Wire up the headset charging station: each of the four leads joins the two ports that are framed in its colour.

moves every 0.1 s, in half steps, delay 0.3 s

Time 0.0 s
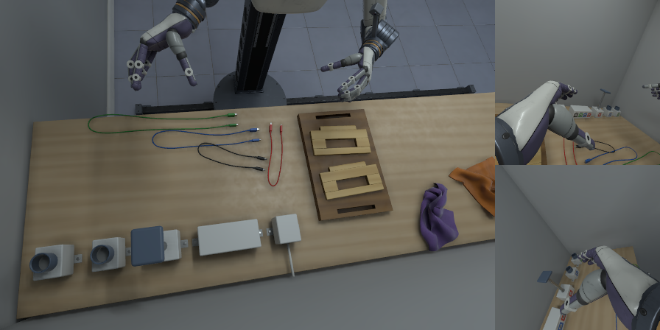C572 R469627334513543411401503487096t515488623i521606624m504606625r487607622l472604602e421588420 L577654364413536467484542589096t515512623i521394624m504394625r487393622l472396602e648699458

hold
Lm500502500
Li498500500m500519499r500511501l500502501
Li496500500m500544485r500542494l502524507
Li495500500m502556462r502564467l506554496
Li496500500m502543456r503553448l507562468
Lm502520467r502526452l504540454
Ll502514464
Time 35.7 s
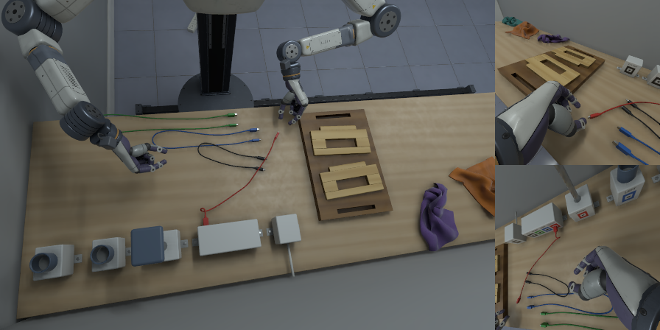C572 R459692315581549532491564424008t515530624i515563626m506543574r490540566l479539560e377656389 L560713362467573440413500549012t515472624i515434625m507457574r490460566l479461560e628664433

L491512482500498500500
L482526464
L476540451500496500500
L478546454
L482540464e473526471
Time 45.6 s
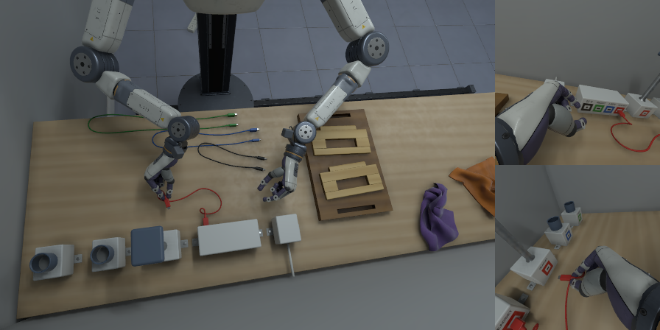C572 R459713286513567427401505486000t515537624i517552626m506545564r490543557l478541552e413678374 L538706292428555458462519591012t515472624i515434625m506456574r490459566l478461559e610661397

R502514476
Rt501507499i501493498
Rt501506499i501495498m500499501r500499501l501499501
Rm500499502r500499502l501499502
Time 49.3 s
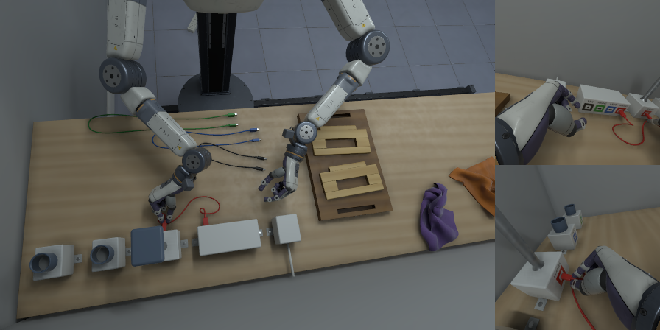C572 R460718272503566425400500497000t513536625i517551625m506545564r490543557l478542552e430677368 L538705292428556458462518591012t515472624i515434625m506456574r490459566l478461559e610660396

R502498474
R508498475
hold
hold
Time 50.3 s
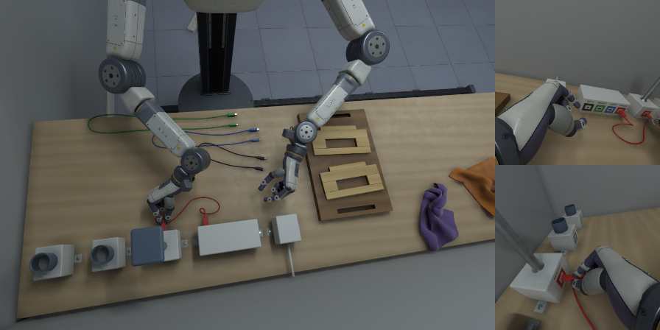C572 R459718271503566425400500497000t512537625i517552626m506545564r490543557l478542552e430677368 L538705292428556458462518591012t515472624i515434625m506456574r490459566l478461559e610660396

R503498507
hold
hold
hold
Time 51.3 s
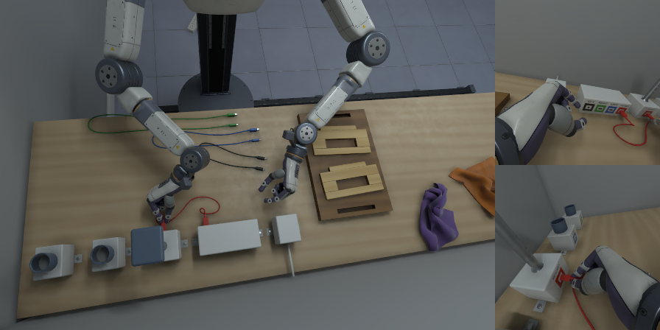C572 R459718272503566425400500496000t514537625i517551626m506545564r490543557l478542552e427677368 L538706292428556459462518591013t515473624i515433625m506456574r490459566l478461559e610660396

hold
hold
hold
hold
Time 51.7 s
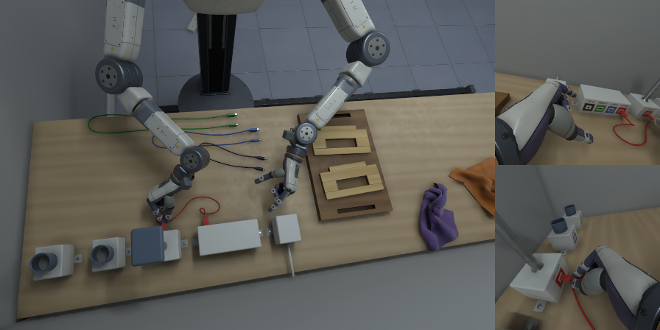C572 R459718272503566425400500496000t514537625i517551626m506545564r490543557l478542552e427677368 L538706292428556459462518591068t515509624i515396624m506456574r490459566l478461559e610660396

R502500502t502513496r499500499 L474494508503506492500t500496501i500502501
R502500500t502510497i501492497m500500501r499500500l501499501 L442490516507516481500t501484501i500512502
Rt501503498i499501499m500499505r500500503l500500502 L400480527514528468500t501483498
R502498502t501496499i498510500m500498508r500499505l500499504 L378480534518534456500t500486495i500513499
R500484514t502494499i498515501m500500506r500498508l501498506 L363478539521538451500t500489489i500511492e403326392
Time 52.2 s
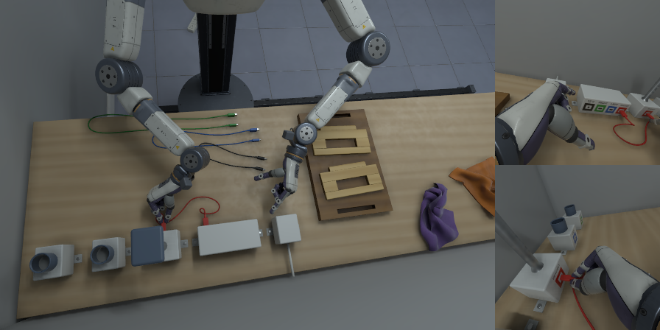C572 R459718272503566425400500496000t514537625i517551626m506545564r490543557l478542552e427677368 L536706292428558461464518592070t515510623i515395624m506456574r490459566l478461559e610656393

R497468530500498498500i498515499m500500506r500498506l501498505e483506503 L365480540521540449500t501489485i500512486e361314399
R492446556503490494500i499510498m500500502e434496519 L372480539521538451500t501488488i501511484e331320420
R492432572508478489500t500499500i500501499m500500502l500500502e406486526 L378480536518534452500t501487492i501510489e318346448
R490440571513464484500i500497500m500500501r500500501e387480533 L406486528514526464500i501510495e346394475
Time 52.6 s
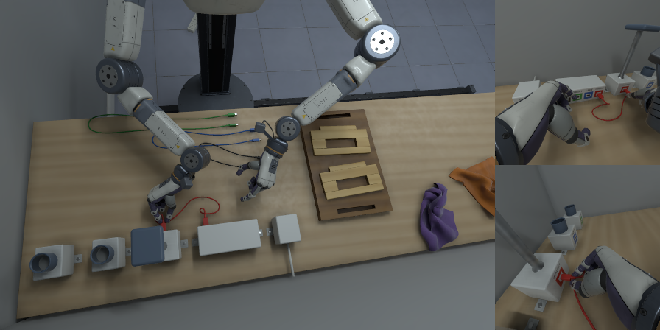C572 R460717273504566425400501496002t515534624i516558626m506543571r490541562l478540556e427677369 L516703299438576480486515598044t515492619i515412624m506456574r490459566l478461559e600636379

R492456559518454481500 L434488519510518475500t500495499i501510499e388430493
R492472545520448479500 L470494509506508489500i500501500r500501500e441468498
R495478542520446479500 Lt500500499i500502499m500500499r500500499l501500499e476488500
R496480538520446479500 Lt501495500i501504500m500501500r500501500l501500500
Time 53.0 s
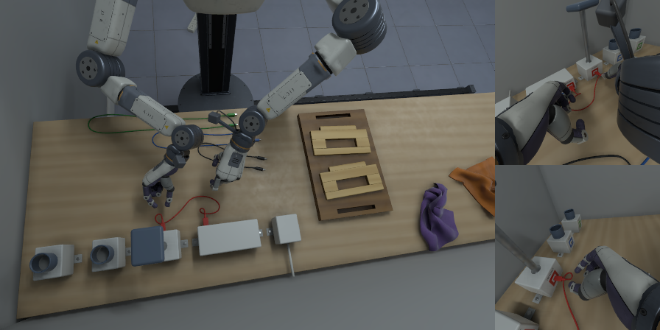C572 R459706286520569430402509481009t515530624i515565625m506544573r490540566l478539560e407675375 L493700307463593502513503599020t517477606i517427608m506456574r490459566l478461559e565605368

R496480538520446477500 Lt500502500i501506499
R494482535520446477500 Lt500500501i500504500m500500501r500500501l500500501
R494482535520446477500 Lt500501500i500501500
R496482536520446477500 Lt500496499i500503499m500500499r500500499l500500499
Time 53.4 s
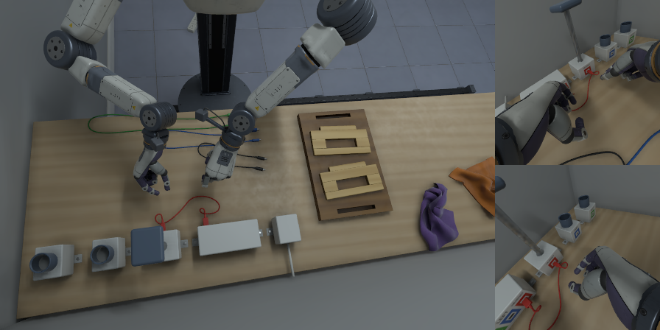C572 R459702294547572448414523454008t515530624i515563625m506544574r490540566l478539560e393670381 L491700307466594505515500599017t517475606i517431607m506456574r490460565l479461559e562604368

R496482534520446477500 Lt501496500i500501501m499500500r501500500l501500500
R498484534518446477500 Lt500497499i500503499m500500499r500500499
R498482534518446477500 Lt501499501i500499501m500500501r500500501l500500501
R498482534518448477500
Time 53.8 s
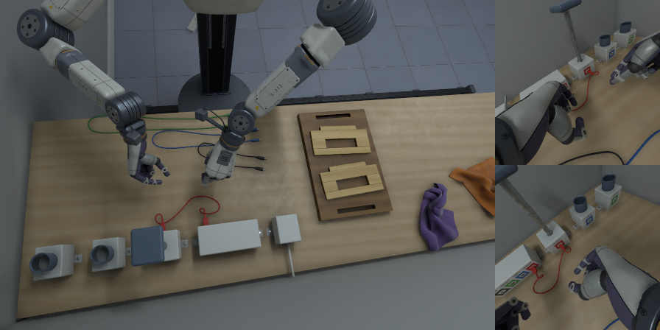C572 R459698302570568478439542433008t515530624i515563625m506544574r490540566l478539560e382662387 L491700307466594505515500599014t517474606i517435607m506456574r490460566l479461559e562604368

R500484533518452481500
R502488527515464484500
R503492519510474490500e503496492
R500496510
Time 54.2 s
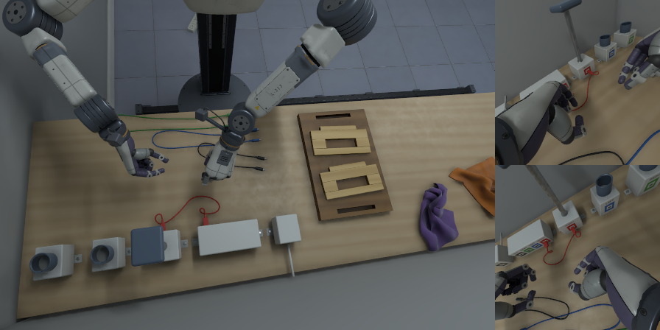C572 R459695310581557512471557423008t515530624i515563625m506544574r490540566l478539560e377657390 L491700308466594505515500599010t518471607i518435608m506457574r490460566l479461560e562604368

hold
hold
hold
B500501500
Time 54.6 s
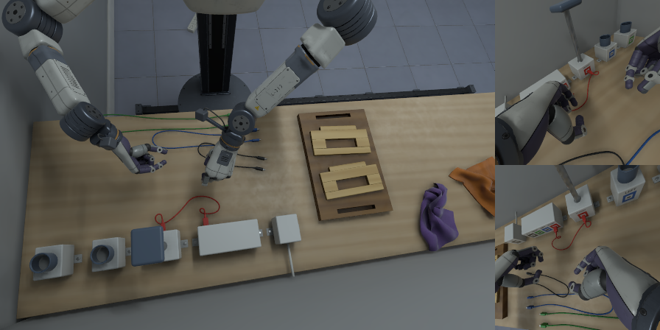C572 R459693314581549531491564424008t515530624i515563625m506544574r490540566l478539560e377656389 L491700307466594505515500599011t518472607i518435608m506457575r490460566l479461560e562604368

B500507500
B500519500
B500533500
B500546500
B500556500
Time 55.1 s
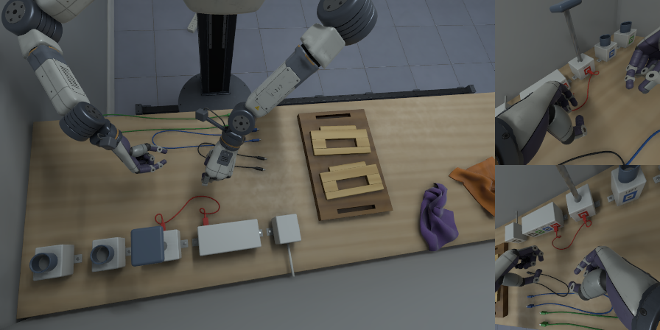C572 R460693315581549531491564424008t515530624i515563625m506544574r490540566l478539560e380656389 L492700308466594505515500599011t518472607i518435608m506457575r490460566l479461560e565604369

B500563499
B500566499
B500566500
B500562500
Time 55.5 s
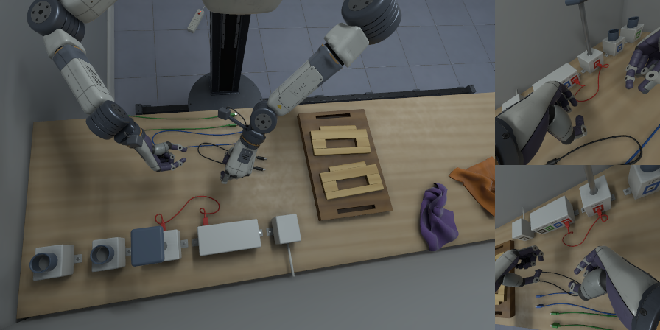C572 R477693317581549531491564424008t515530624i515563625m506544574r490540566l478539560e395656391 L508700310466594505515500599011t518472607i518435608m506457575r490460566l479461560e580604371

B499556500
B499547500
B500535500
B501521500
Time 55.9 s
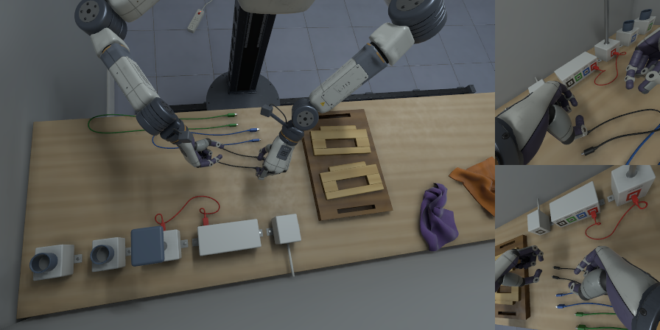C572 R507692321581550531490564424008t515530624i515563625m506544574r490540566l478539560e427656396 L538700314466594505515500599011t518472607i518435608m506457575r490460566l479461560e612604375

hold
hold
hold
hold
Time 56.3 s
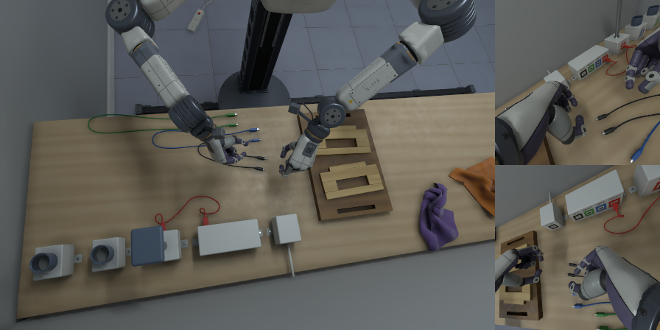C572 R519692323581550531490564424008t515530624i515563625m506544574r490540566l478539560e437656398 L551700316466594505515501599011t518472607i518435608m506457575r490460566l479461560e622604377

hold
hold
hold
L498500500
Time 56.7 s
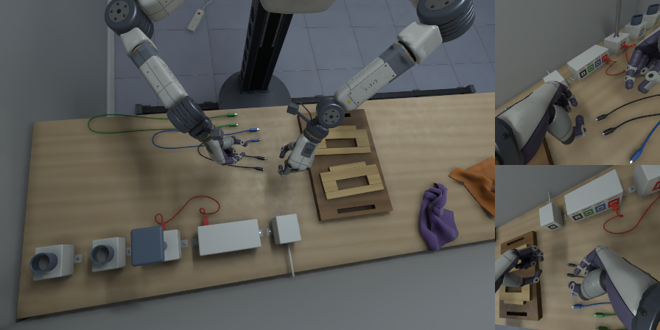C572 R518693323581549531490564424008t515530624i515563625m506544574r490540566l478539560e437656398 L549700316466594505515500599011t518472607i518435608m506457575r490460566l479461560e622604377

hold
hold
hold
L500520500e511528494
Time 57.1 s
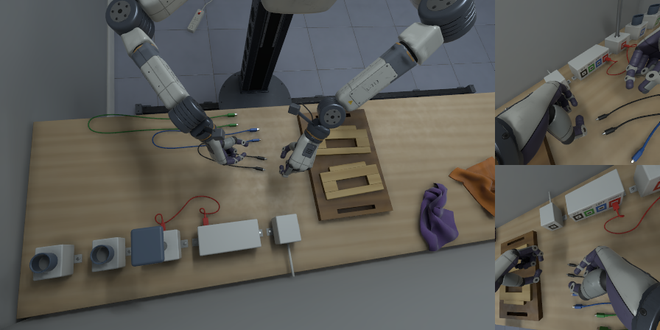C572 R519693323581549531490564424008t515530624i515563625m506544574r490540566l478539560e437656398 L550700316466594505515500599011t518472607i518435608m506457575r490460566l479461560e622604377

L496542499e520558489
L496572499e525594486
L496582497e528610491
L498574500e523596496
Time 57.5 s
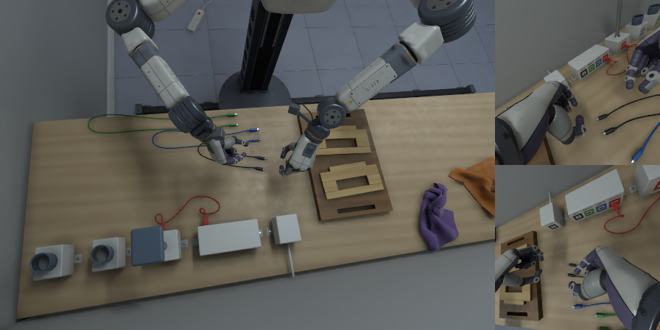C572 R519692323581549531490564424008t515530624i515563625m506544574r490540566l478539560e437656398 L550700316466594505515501599011t518472607i518435608m506457575r490460566l479461560e622605376

L498550500e518572501
L500524500e512540502
hold
L500500498
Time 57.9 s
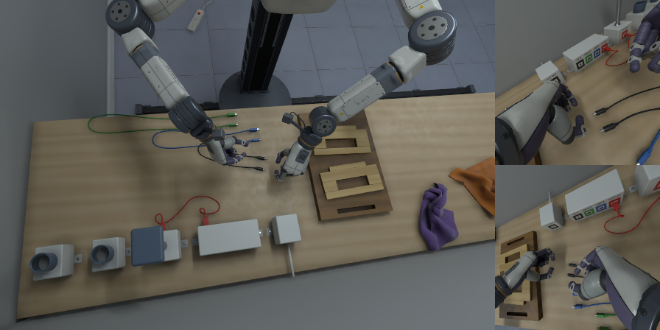C572 R519693323581549531490564424008t515530624i515563625m506544574r490540566l478539560e437656398 L549714316466594505515500599011t518472607i518435608m506457575r490460566l479461560e627623374

hold
hold
L479510503e492520501
L459522503e480542501
L440534506e465566500
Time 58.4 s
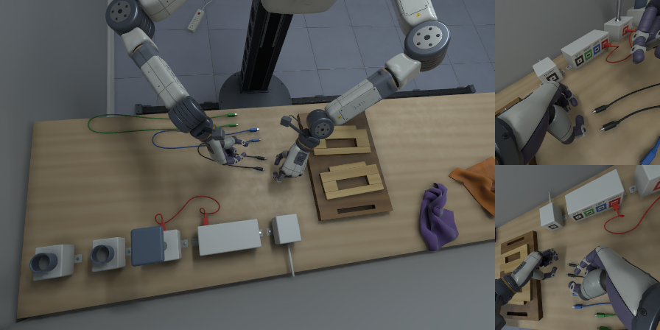C572 R519693323581549531490564424008t515530624i515563625m506544574r490540566l478539560e437656398 L549718316466594505515500599011t518472607i518435608m506457575r490460566l479461560e628628375

L440538504e467574504
L455534504e473566505
L477528502500500500500e486548508
L493518495e489526504
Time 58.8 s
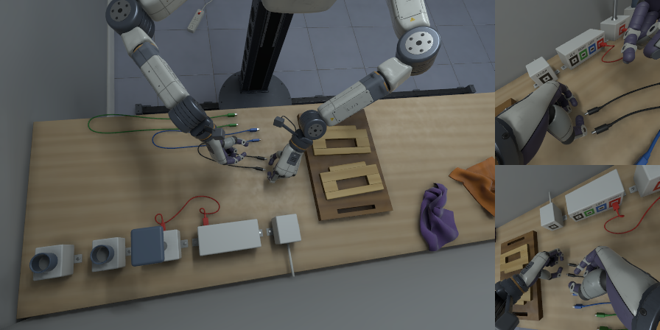C572 R519693323581549531490564424008t515530624i515563625m506544574r490540566l478539560e437656398 L543721316466594505515500599011t518472607i518435608m506457575r490460566l479461560e625634375

L498510489e491514503
L496510487
L496512485t499500499
L498512489
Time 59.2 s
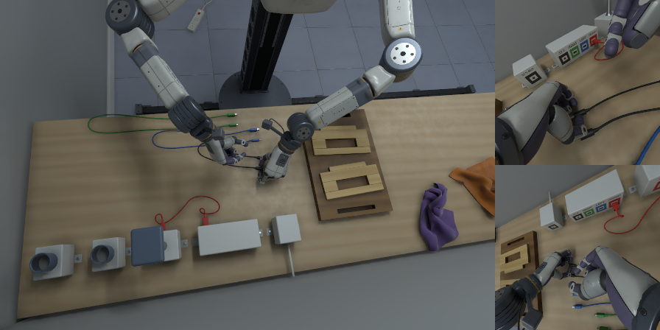C572 R519692323581549531490564424008t515530624i515563625m506544574r490540566l478539560e437656398 L537726316466594505515500599011t518472607i518435608m506457575r490460566l479461560e621644376

L499506494
L500502498
hold
hold
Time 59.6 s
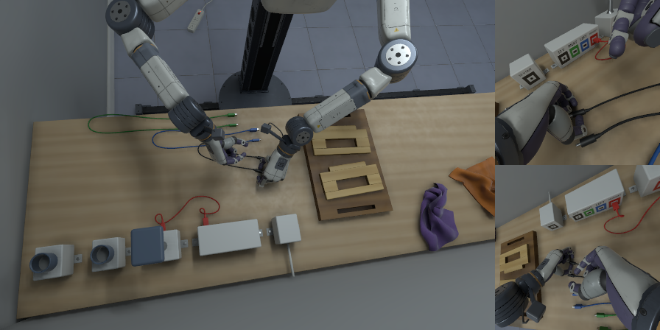C572 R519693323581549531490564424008t515530624i515563625m506544574r490540566l478539560e437656398 L537728314466594506515500599011t518471606i518435608m506457575r490460566l479461560e619645376

Lt500499501
Li500501500
Lt500495500i500505500
Lt500495500
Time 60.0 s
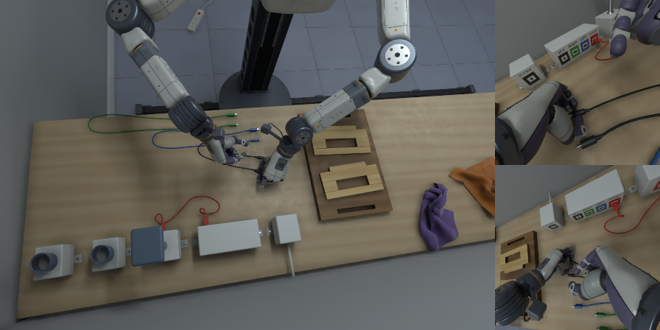C572 R519692323581549531490564424008t515530624i515563625m506544574r490540566l478539560e437656398 L537728314466594505515500599011t518472606i518435608m506457575r490460566l479461560e619645376

Li501505500
Li501505500
Li501505500
Lt499503500i500505500
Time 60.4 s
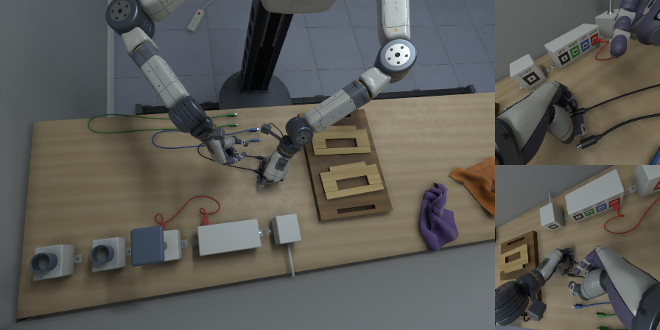C572 R519692323581549531490564424008t515530624i515563625m506544574r490540566l478539560e437656398 L537728314466594505515500599006t518468606i518439608m506457575r490460566l479461560e619645376

Lt500500499i500501499m500500499r500500499
Lt500497498i500503498m500500497r500500497l500500498
Lt501492497i501504497l501500497
Li501505497m500500497r500500497
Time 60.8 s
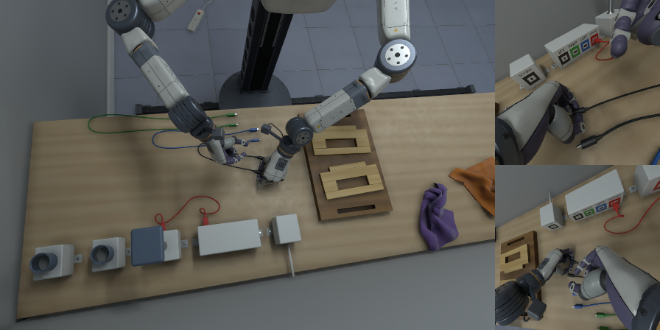C572 R519693323581549531490564424008t515530624i515563625m506544574r490540566l478539560e437656398 L537728314466594505515500599003t518468606i519444608m506457575r490460566l479461560e619645376

Li501506498m500500497r500500497l501499497
Lt500497499i501504499m500500497r500500497
L500492500t500498499i500503499m500500497r500500497l500500498
L500480500m500500497r500500497l500500498
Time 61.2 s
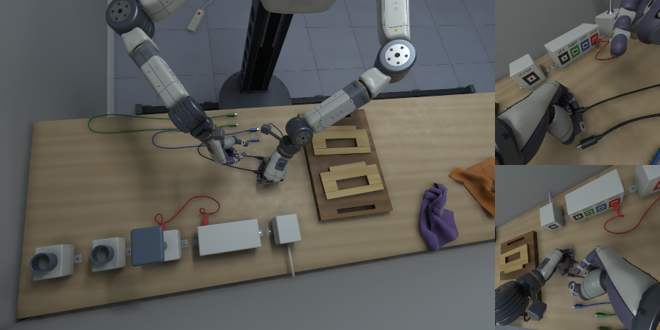C572 R519693323581549531490564424008t515530624i515563625m506544574r490540566l478539560e437656398 L537728314466594505515500599001t518466605i519444607m506457571r490460563l479461557e619645376

L501456504494500501500m500500497r500499498
L506430511484500501500l500499498
L513422520467498502500e564486505
L518434527454498506500m500499499r499499499l500499499
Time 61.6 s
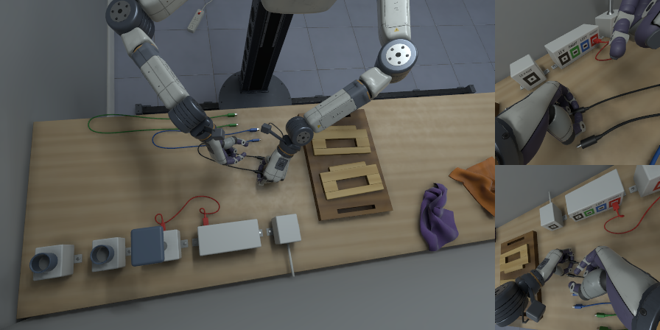C572 R519693323581549531490564424008t515530624i515563625m506544574r490540566l478539560e437656398 L537727314466594505515500599001t518466606i519444608m506457568r490460560l479460555e619645376

L517450531448498509500t500497498i501504498m500499499
L517460531446498509500t500496498i501505498m500499498r500499498l500499499
R510500502 L517464531444498509500t500495498e549566535
R522502504 L517468531444498509500t500494497i501506497m500499498r500499498l500499499e541562535
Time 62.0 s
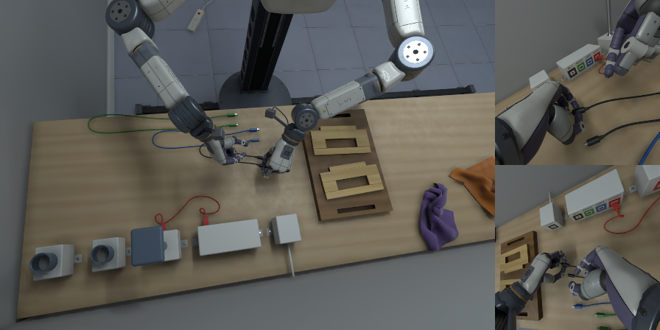C572 R519693323581549531490564424008t515530624i515563625m506544574r490540566l478539560e437656398 L539713317464592484514522596001t518466606i519443608m507456566r490459558l478459553e633646378

R542502505 L517468531444498509500i501507496e532558536
R557504508 L517472531448498507500t500493496r500499499l500500499e524556535
R557504508 L514476525456498507500t500492496i501508496e518542527
R544504505502498500500 L511486518469500505500
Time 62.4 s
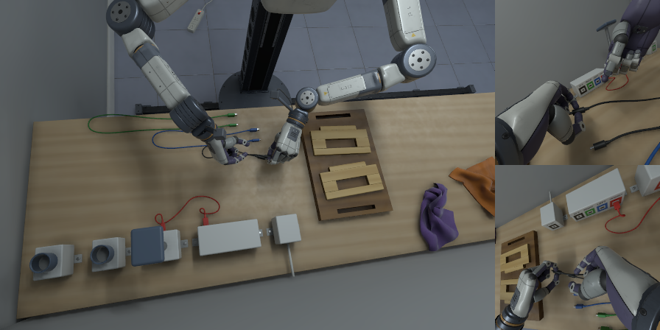C572 R521693323581549531490564424008t515530624i515563625m506544574r490540566l478539560e438657397 L542705322460578452511556582001t518466606i519444608m507455563r490458557l478458552e641657384

R524500502 L504492511481500503500
hold
hold
hold
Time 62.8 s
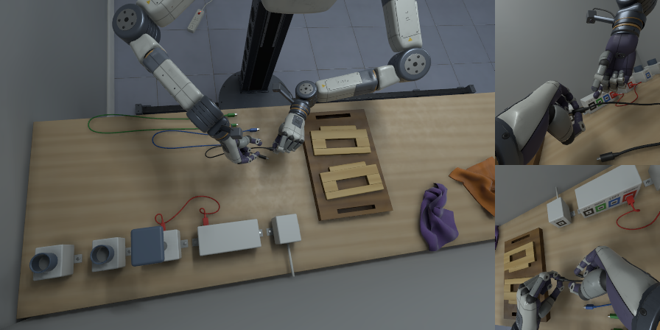C572 R530693325581549532491564424008t515530624i515563625m506544574r490540566l478539560e441659394 L544700325458563435508574566001t518466606i519444607m507455563r490457556l478458551e644662388

hold
hold
R507510507497502491500
R514518513496504485500
R523526518499506484500
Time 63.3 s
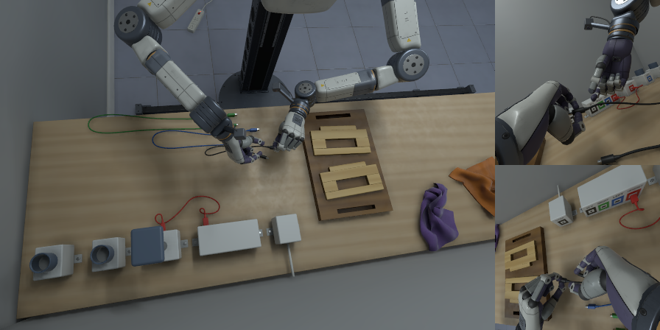C572 R531693325581549532491565424008t515530624i515563625m506544574r490540566l478539560e442659393 L544699325458560432508577564001t518466606i519444608m507455563r490457556l478458551e644663389

R526522517498504487500
R524518512499502492500
R517512507
R510506502
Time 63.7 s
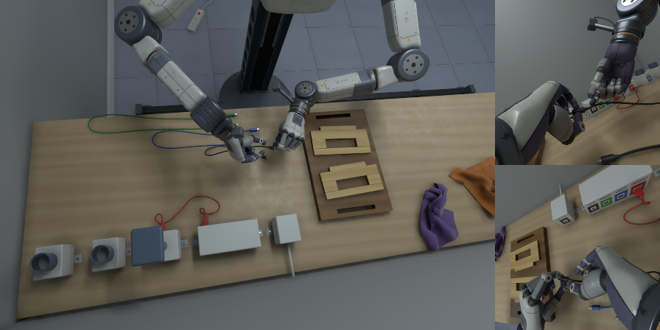C572 R534696327585543530494564424008t515530624i515563625m506544574r490540566l478539560e441662396 L544699326458560433508577564001t518466606i519444608m507455563r490457556l478458551e644663389

hold
hold
hold
R502500502t500504500i501496500
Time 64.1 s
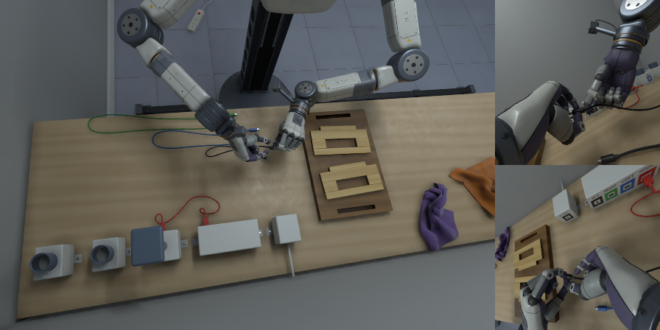C572 R537698328586541529496564423008t515530624i515563625m506544574r490540566l478539560e442664397 L544700325458560433508577564001t518466606i519444608m507455563r490457556l478458551e644663389

R504502503
R504502503t500504500i501496500
Rt500504500i500496500
Rt500504500i500496500
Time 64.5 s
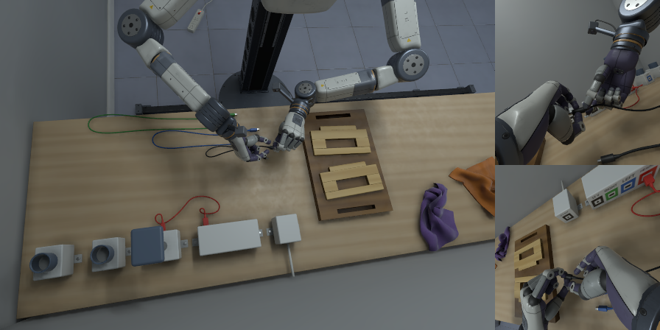C572 R538698328586541529496564423006t515532624i516562625m506544574r490540566l478539560e442664397 L544700325458560433508577564001t518466606i519444608m507455563r490457556l478458551e644663389

Rt500504500i500496500
Rt499504500
Ri500501500
Rt500505498i501495498r500500499l501500499
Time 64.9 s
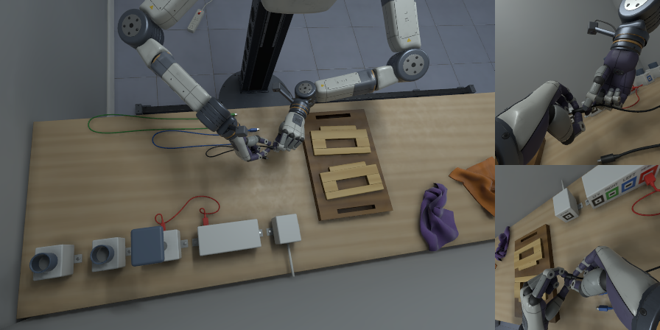C572 R538699329586541529496564423000t516537624i516557626m506544574r490540566l478539560e442664397 L544700325458560433508577564001t518466606i519444608m507455563r490457556l478458551e644663389

Rt500507498i501492498m500500497r500500497l501500497
Ri501491498
Rm500500497r500500497
Rt501507498m500500497r500500497l500500498
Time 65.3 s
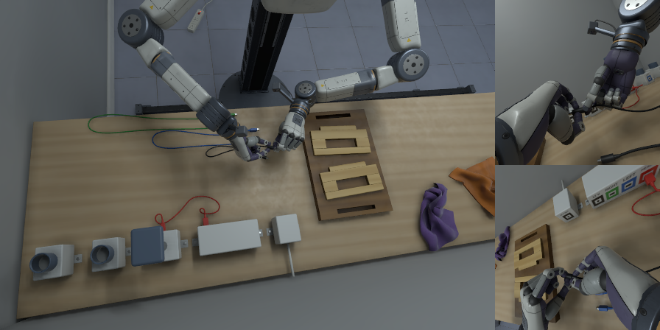C572 R538699329586541529496564423000t515539624i516556625m506544573r490540565l479539559e442664397 L544700325458560433508577564001t517466606i519444608m507455563r490457556l478458551e644663389

Rm500500497l500500498 Lt501495498i501504498
Rt500506498m500500497r500500497l500500498 L502500500t500499500i500501500
Ri501493498m500500497r500501498l500501498 L505494507t500502500i500498500
Ri501494498 L511486518t500504500i500496500
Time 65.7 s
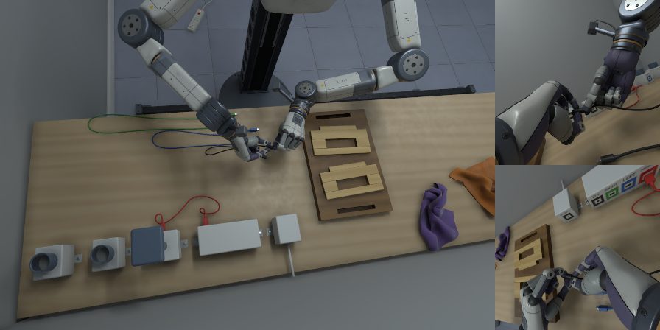C572 R538699329586541529496564423000t515538625i516556626m506544569r490540562l479540556e442664397 L544699326458560433508577564001t517466606i519444608m507455563r490457556l478458551e644663389

R502500498498504502500m500500499 L530476525502498502500t500507500i499491499m500501502r500501502l500501501
R505502495497510506500t501506498m500500501 L562470527507498507500t500505500m500502506r500500504l500501504e563476521
R508508487494520511500l501500501 L591474516512496512500t500502500i499495500m500502507r500501503l500501503e582468530
R514512480489534516500r500500501 L609488494517494517500m500501507r500502506l501501505e590468542
